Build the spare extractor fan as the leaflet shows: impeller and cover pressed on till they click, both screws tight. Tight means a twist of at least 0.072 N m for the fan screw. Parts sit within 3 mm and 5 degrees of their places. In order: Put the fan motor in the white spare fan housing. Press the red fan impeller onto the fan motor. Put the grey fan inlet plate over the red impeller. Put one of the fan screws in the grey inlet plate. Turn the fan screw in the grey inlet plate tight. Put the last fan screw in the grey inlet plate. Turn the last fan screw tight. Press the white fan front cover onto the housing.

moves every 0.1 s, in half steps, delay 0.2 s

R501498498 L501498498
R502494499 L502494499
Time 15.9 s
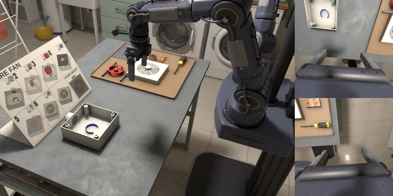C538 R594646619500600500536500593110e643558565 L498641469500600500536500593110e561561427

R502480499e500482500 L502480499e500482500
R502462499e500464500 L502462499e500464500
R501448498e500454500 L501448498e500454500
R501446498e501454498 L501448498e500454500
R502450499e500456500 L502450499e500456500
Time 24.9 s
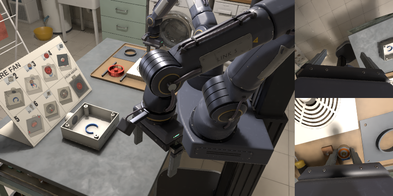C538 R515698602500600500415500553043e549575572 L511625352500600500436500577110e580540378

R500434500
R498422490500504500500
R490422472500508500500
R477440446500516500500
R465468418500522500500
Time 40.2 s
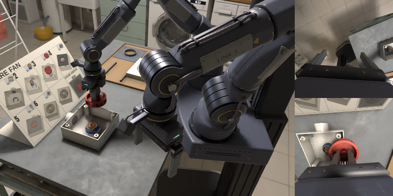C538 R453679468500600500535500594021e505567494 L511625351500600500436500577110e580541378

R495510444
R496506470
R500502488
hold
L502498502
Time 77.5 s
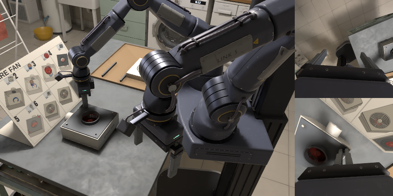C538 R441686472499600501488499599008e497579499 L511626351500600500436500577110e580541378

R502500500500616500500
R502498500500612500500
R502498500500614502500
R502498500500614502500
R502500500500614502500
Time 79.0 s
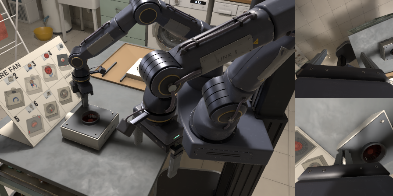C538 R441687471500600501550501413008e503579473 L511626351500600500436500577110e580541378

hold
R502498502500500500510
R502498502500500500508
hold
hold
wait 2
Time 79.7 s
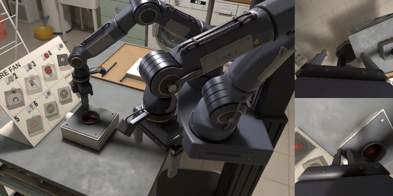C538 R441687471500600501550501413018e503579473 L511626351500600500436500577110e580541378

R502500502500492500500
R502500502500454500500
R502498500500412500500
R502498502500390500500
R502498502500386500500
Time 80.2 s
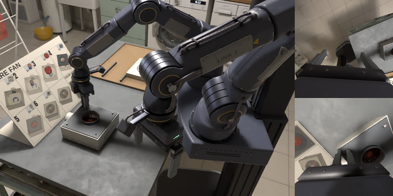C538 R441687471500600501574501433016e502578475 L511626351500600500436500577110e580541378

R502498502500386498500
R502498502500388498500e487498546
R502498502500384498500
R502498502498386500500
R502498502498388500500
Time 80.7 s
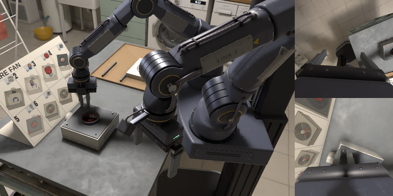C538 R441687471500600501598500518016e500577484 L511625351500600500436500577110e580541378

R502500502500386500500
R502498500500386500500
R502498502500384500500
R502498502500386500500
R502498502500386500500
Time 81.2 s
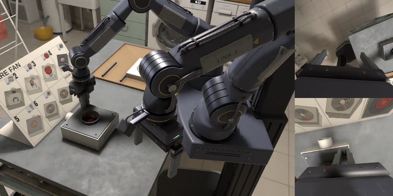C538 R441686471499600500527500596016e497578496 L511626351500600500436500577110e580541378

R502498500500386500500
R502500502500384500500
R502500502500386500500
R502498502500388500500
R502498500500386500500
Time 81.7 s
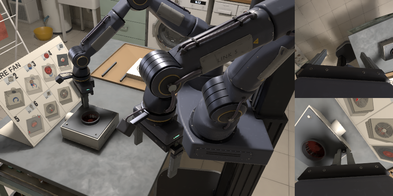C538 R441687472499600500432500573016e495581504 L511626351500600500436500577110e580541378

R502498500500386500500
R502500502500384500500
R502498502500386500500
R504498502500386500500
R502498500500388500500
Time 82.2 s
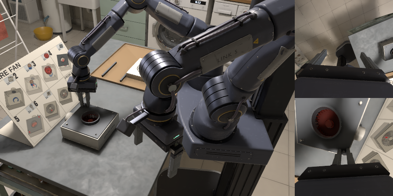C538 R441686472500600500402500479016e494585512 L511626351500600500436500577110e580541378

R502500500500384500500
R502500500500384500500
R502498502500386500500
R502498502498392500500e496524524
R502498502498430500500
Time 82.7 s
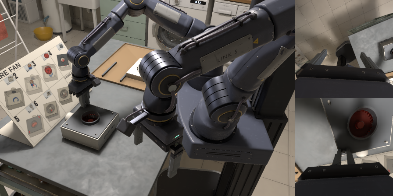C538 R441686471500600500456500410016e493589516 L511626351500600500436500577110e580541378

hold
R502498500500496500500
R502498500500500500484
hold
R502498502
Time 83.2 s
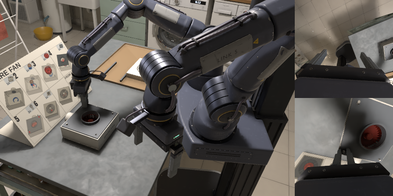C538 R441686472501600500496500400016e492592519 L511625351500600500436500577110e580541378

hold
R502498502500508500500
R502498502500546500500
R502500502500586500500
R502500502502610500500
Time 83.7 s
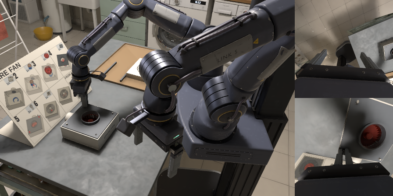C538 R441686472501600499484500401008e492591519 L511625351500600500436500577110e580541378

R502500502502614500500
R502500500502614500500
R502500500500616500500
R502500500500614500500e504486480
R502500502500614500500
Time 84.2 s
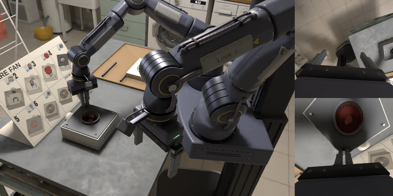C538 R441686472500600500413500451008e493587514 L511626351500600500436500577110e580541378

R502500502500616500500
R502500502502616500500
R502500502502614500500
R502500502500614500500
R502500502500616500500
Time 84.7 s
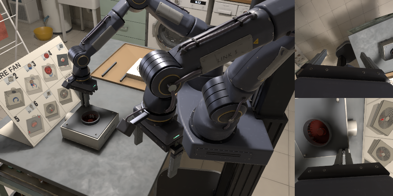C538 R441686472500600500413500549008e495582508 L511626351500600500436500577110e580541378

R502500502500618500500
R502500502500614500500
R500500502500612500500
R500500502500614500500
R502500502500616500500
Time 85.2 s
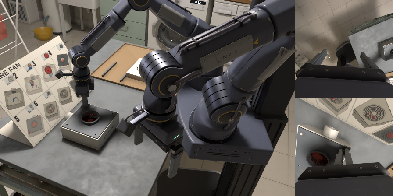C538 R442686472500600500505500600008e497578498 L511626351500600500436500577110e580541378

R502500502500616500500e506496468
R502500502502614500500
R502500502502616500500
R502500502500616500500
R502500502500612500500
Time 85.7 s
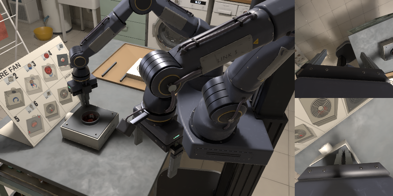C538 R441686472500600500589500546008e499577488 L511626351500600500436500577110e580541378

R502500502500614500500
R502500502500614500500
R502500502502614500500
R502500502502614500500
R502500502500606500500
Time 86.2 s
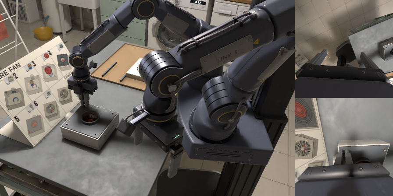C538 R441686472500600500586500449008e501578479 L511626351500600500436500577110e580541378

R502498502500568500500
R502498502500526500500
hold
hold
R502498502500500500510
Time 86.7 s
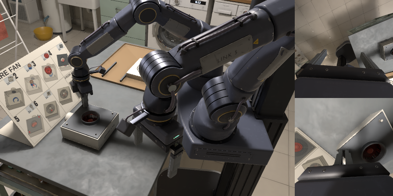C538 R441686472500600500550500413008e503579474 L511626351500600500436500577110e580541378

R502498502500500500508
hold
hold
R502500500500492500500
R502500500500454500500
R502498502500412500500
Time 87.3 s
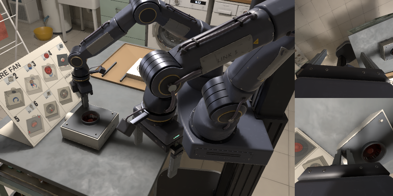C538 R441686472501600500550500413016e503579474 L511626351500600500436500577110e580541378

R502498502500392500500
R502498502498386500500
R502498502498384500500e487494546
R502498502500386500500
R502500500500384500500
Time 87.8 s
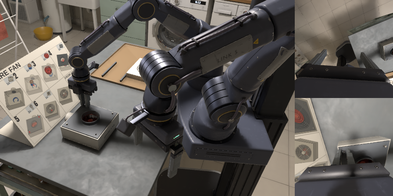C538 R441687471501600500594500467016e501578480 L511626351500600500436500577110e580541378

R502500500498386500500
R502498502498386500500
R502498502500386500500
R502498502500386500500
R502498502500386500500
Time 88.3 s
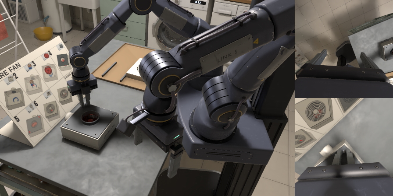C538 R441686471500600500570500571016e498578492 L511626351500600500436500577110e580541378

R502498502498386500500
R502498500498386500500
R502500502500386500500
R502500502500386500500
R502500502500386500500
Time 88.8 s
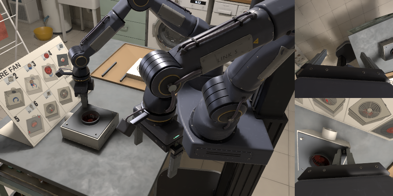C538 R441686471500600500476500597016e496580501 L511626351500600500436500577110e580541378

R502498500500386500500
R504498500500384500500
R502498502498386500500
R502500502498388500500e494522536
R502500502500386502500
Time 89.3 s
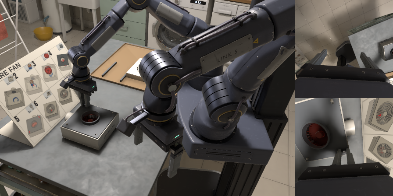C538 R441686472500600500405500531016e494583509 L511626351500600500436500577110e580541378

R502498500500384502500
R502498500500384500500
R502500502500386500500
R502500502500386500500
R502498502500386500500
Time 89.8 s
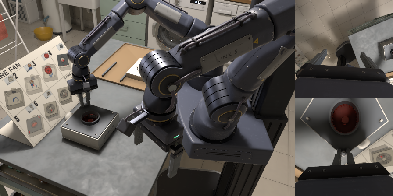C538 R441686471500600500425500434016e493588516 L511625351500600500436500577110e580541378

R502498500498392500500
R502498500498432500500
hold
hold
R502500502500500500484
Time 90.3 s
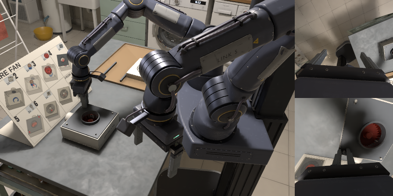C538 R441686472500600500496500400016e492592519 L511625352500600500436500577110e580541378

hold
hold
hold
R502498502500508500500
R502498502500546500500
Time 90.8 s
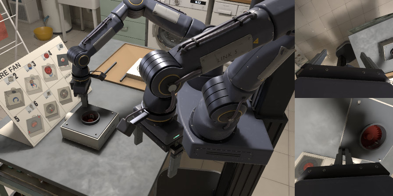C538 R441687472501600500496500400008e492592519 L511625351500600500436500577110e580541378

R502498500500588500500e502490488
R502498500500610500500
R502498500500616500500
R502498500502616500500
R502498500502616500500
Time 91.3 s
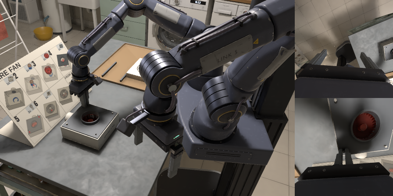C538 R441687472500600499440500420008e493589516 L511626352500600500436500577110e580541378

R502498500500616500500
R502498500500614500500
R502498502500614500500
R502498502500616500500
R502498502500618500500e504488476
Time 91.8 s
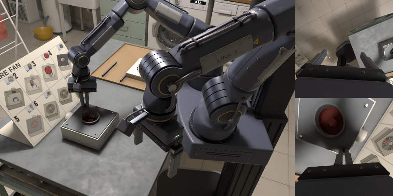C538 R441687472500600500400500509008e494583509 L511625352500600500436500577110e580541378

R502498502500612500500
R502498502500614500500
R502498500502614500500
R502498500500616500500
R502498502500616500500
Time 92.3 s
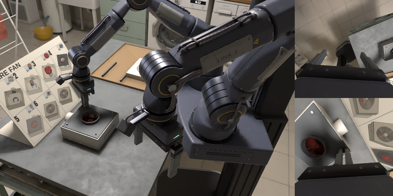C538 R441687472500600500447500585008e496581504 L511626351500600500436500577110e580541378

R502498502500616500500
R502498502500616500500
R502498502500614500500
R502498502500612500500
R502498502500614500500
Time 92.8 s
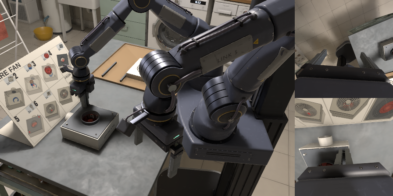C538 R441687472500600500546500589008e498578494 L511626351500600500436500577110e580541378

R502498502502614500500
R502498502502614500500
R502498502500614500500
R502498502500616500500
R502498502500614500500e506504468
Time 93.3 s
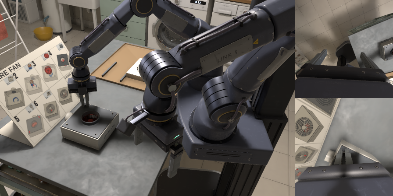C538 R441687472500600500600500498008e500577483 L511626351500600500436500577110e580541378

R502498502502614500500
R502498502502606500500
R502498500500570500500
R502498500500526502500
hold
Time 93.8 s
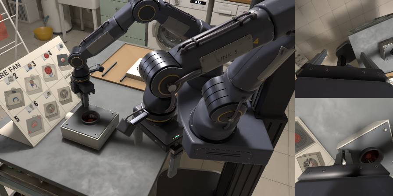C538 R441687472501600500560500420008e502579476 L511626351500600500436500577110e580541378

R502498502
R502498502500500500510
R502498502500500500508
hold
hold
R502498502500492500500
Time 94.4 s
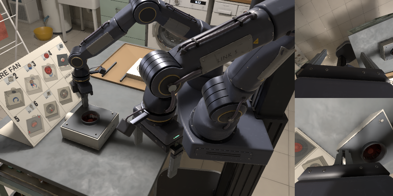C538 R441687472500600500550500413012e502579474 L511626351500600500436500577110e580541378

R502498502500454500500
R502500502500412500500
R502500502500392500500
R502498502500386500500
R502498502498386500500
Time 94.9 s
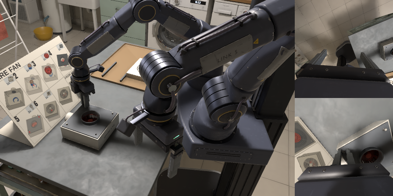C538 R441687472500600501580500440016e501578479 L511626351500600500436500577110e580541378

R502498502498384500500
R502500502500382500500
R502498500500384500500
R502498500500388500500
R502498502500388500500
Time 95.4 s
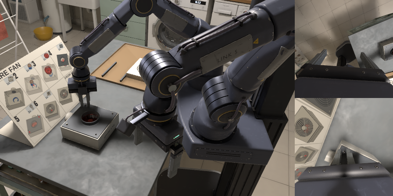C538 R441687472500600501593500538016e499577488 L511626351500600500436500577110e580541378

R502498502500386500500
R502498502500386500500
R502498502500386500500e489512544
R502500502500386500500
R502500502498384500500
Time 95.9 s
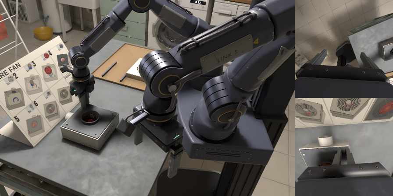C538 R441687471500600501517500599016e497579498 L511626351500600500436500577110e580541378

R504498500500386500500
R504498500500384500500
R502498500500384500500
R500500502500386500500
R502500502500386500500
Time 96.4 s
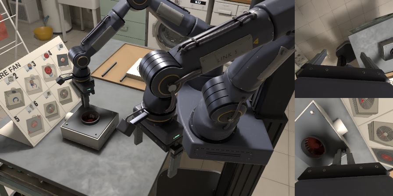C538 R442687471500600500425500566016e495582507 L511626351500600500436500577110e580541378

R502498500500384500500
R502498502500386500500
R502498500500384500500
R502500502500384500500
R502500502498386500500
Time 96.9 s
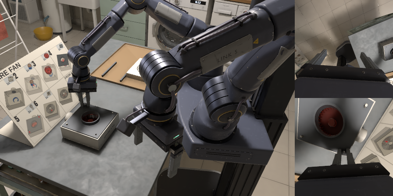C538 R441686471500600500402500481016e494586512 L511625351500600500436500577110e580541378

R502498502498386500500
R502498500500386500500
R502498500500394500500
R502500500500430500500
R502500502500472502500
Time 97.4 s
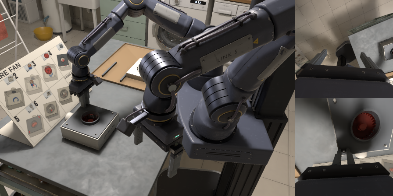C538 R441687472501600500475500403016e492591518 L511625352500600500436500577110e580541378

hold
R502498502500500500484
hold
hold
hold
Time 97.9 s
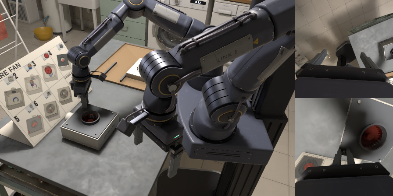C538 R441687472500600500496500400016e492592519 L511625351500600500436500577110e580541378

hold
hold
R502498502498508500500
R502498502500546500500e500500500
R502498502500588500500
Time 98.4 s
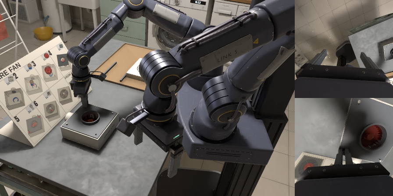C538 R441687472500600500496500400008e492592519 L511626351500600500436500577110e580541378

R502498500500610500500
R502498500500614500500
R502498500502614500500
R502498500502614500500
R502498500500612500500
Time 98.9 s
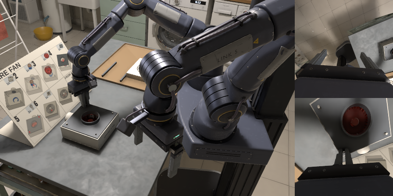C538 R441687472500600500418500443008e493588515 L511625352500600500436500577110e580541378

R502498502500612500500
R502498502500614500500
R502498502500614500500
R502498502500614500500
R502498502502614500500
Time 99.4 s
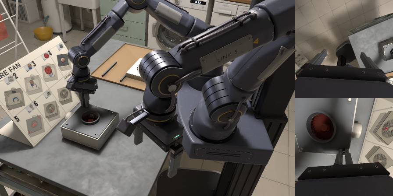C538 R441687472500600499408500540008e494583508 L511626351500600500436500577110e580541378

R502498502502614500500
R502498500500614500500
R502498500500614500500
R502498500500614500500e504494472
R502498502500614500500
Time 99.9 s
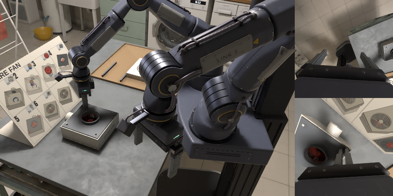C538 R441687472500600500486500599008e496579499 L511625351500600500436500577110e580541378

R502498502500614500500
R502498502500614500500
R502498502500616500500
R502498502502614500500
R502498502502612500500
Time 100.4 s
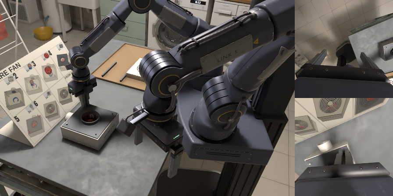C538 R441687472500600500578500563008e498578491 L511626351500600500436500577110e580541378

R502498500500612500500
R502498500500614500500
R502498502500614500500
R502498502500614500500
R502498502502614500500
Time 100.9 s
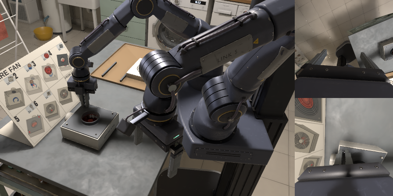C538 R441687472501600500597499477008e500578483 L511625351500600500436500577110e580541378

R502498502502606500500
R502498502500568500500
R502498502500526502500
hold
hold
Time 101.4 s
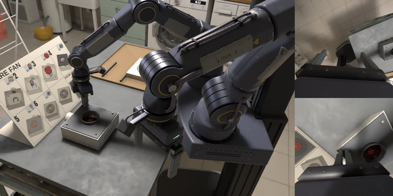C538 R441687472500600500550500413008e502579475 L511626351500600500436500577110e580541378

R502498502500500500510
R502498502500500500508
hold
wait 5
R502498502500492500500
R502498500500456500500
